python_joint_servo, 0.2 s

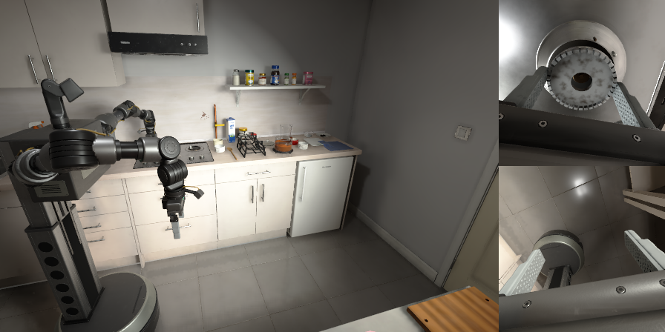R joints 120 40 -127 88 -74 23 134, 564 -386 1077, 0 0 -100, 0 -100 0, 110. L joints -21 102 -40 48 -44 47 59, 180 882 958, 0 0 -100, 12 99 0, 89. Torso joints 778. Base. Camera 709 -1122 1618, 13 91 -40, 99 -14 1
right.servo_j([2.098, 0.690, -2.212, 1.534, -1.300, 0.409, 2.341])
right.gripper.move(0.110)
left.servo_j([-0.365, 1.789, -0.694, 0.831, -0.762, 0.813, 1.032])
left.gripper.move(0.089)
torso.move(0.778)
base.move(0.000, 0.000, 0.000)

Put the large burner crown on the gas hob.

right.servo_j([2.097, 0.690, -2.213, 1.533, -1.299, 0.409, 2.340])
left.servo_j([-0.400, 1.774, -0.667, 0.826, -0.743, 0.805, 1.044])
left.gripper.move(0.079)
